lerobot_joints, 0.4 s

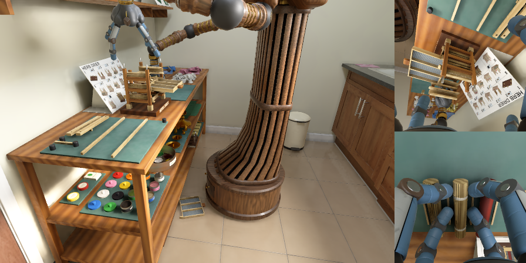R joints 47 78 -105 100 75 -78 23, 670 -220 829, 1 0 -100, 83 55 0, 39, tips 0 -29 179, 30 -1 179, 0 29 178, -30 -1 178. L joints 66 90 -71 96 103 -98 -91, 674 405 1181, 5 -25 -97, 56 81 -18, 180, tips 0 100 179, 146 0 157, 0 -99 179, -145 0 158. Torso joints 335. Base. Camera 427 1475 1302, -3 -90 -44, -100 4 0
{"right_j1.pos": 46.8, "right_j2.pos": 78.3, "right_j3.pos": -104.7, "right_j4.pos": 99.9, "right_j5.pos": 75.2, "right_j6.pos": -77.6, "right_j7.pos": 22.6, "right_grip.pos": 20, "right_thumb_x.pos": 0.0, "right_thumb_y.pos": -29.3, "right_thumb_z.pos": 178.7, "right_index_x.pos": 30.2, "right_index_y.pos": -0.5, "right_index_z.pos": 179.1, "right_middle_x.pos": 0.5, "right_middle_y.pos": 29.3, "right_middle_z.pos": 178.2, "right_ring_x.pos": -29.7, "right_ring_y.pos": -0.9, "right_ring_z.pos": 178.3, "left_j1.pos": 66.4, "left_j2.pos": 89.8, "left_j3.pos": -71.2, "left_j4.pos": 96.3, "left_j5.pos": 103.0, "left_j6.pos": -98.2, "left_j7.pos": -91.3, "left_grip.pos": 92, "left_thumb_x.pos": 0.0, "left_thumb_y.pos": 99.9, "left_thumb_z.pos": 179.0, "left_index_x.pos": 146.2, "left_index_y.pos": -0.2, "left_index_z.pos": 157.2, "left_middle_x.pos": 0.1, "left_middle_y.pos": -99.3, "left_middle_z.pos": 178.9, "left_ring_x.pos": -145.5, "left_ring_y.pos": 0.0, "left_ring_z.pos": 157.6, "t1.pos": 334.5, "forward.pos": 0.0, "left.pos": 0.0, "turn_left.pos": 0.0}

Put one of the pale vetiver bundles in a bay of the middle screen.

{"right_j1.pos": 46.7, "right_j2.pos": 78.0, "right_j3.pos": -104.9, "right_j4.pos": 99.4, "right_j5.pos": 75.4, "right_j6.pos": -77.5, "right_j7.pos": 22.4, "right_grip.pos": 9, "right_thumb_x.pos": 0.0, "right_thumb_y.pos": -26.8, "right_thumb_z.pos": 178.5, "right_index_x.pos": 30.0, "right_index_y.pos": 0.1, "right_index_z.pos": 179.0, "right_middle_x.pos": -0.5, "right_middle_y.pos": 22.5, "right_middle_z.pos": 178.9, "right_ring_x.pos": -22.3, "right_ring_y.pos": 0.2, "right_ring_z.pos": 178.9, "left_j1.pos": 66.4, "left_j2.pos": 89.9, "left_j3.pos": -71.2, "left_j4.pos": 96.2, "left_j5.pos": 103.0, "left_j6.pos": -98.2, "left_j7.pos": -91.3, "left_grip.pos": 92, "left_thumb_x.pos": 0.0, "left_thumb_y.pos": 99.8, "left_thumb_z.pos": 179.0, "left_index_x.pos": 146.1, "left_index_y.pos": -0.2, "left_index_z.pos": 157.3, "left_middle_x.pos": 0.1, "left_middle_y.pos": -99.7, "left_middle_z.pos": 178.8, "left_ring_x.pos": -145.5, "left_ring_y.pos": 0.0, "left_ring_z.pos": 157.5, "t1.pos": 334.1, "forward.pos": 0.0, "left.pos": 0.0, "turn_left.pos": 0.0}
